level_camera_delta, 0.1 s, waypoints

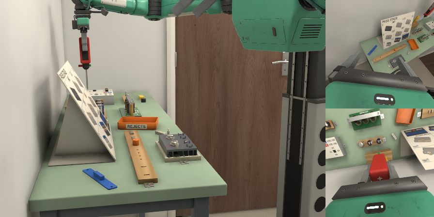R -326 85 1634, 1 100 -1, 18 -1 -98, 42. L 59 -35 891, -68 65 34, 45 0 90, 110. Base. Camera 388, 0 21 98, 100 1 0

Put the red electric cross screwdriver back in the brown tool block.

R436517546500500501490 L500500500501500501500 B501499500
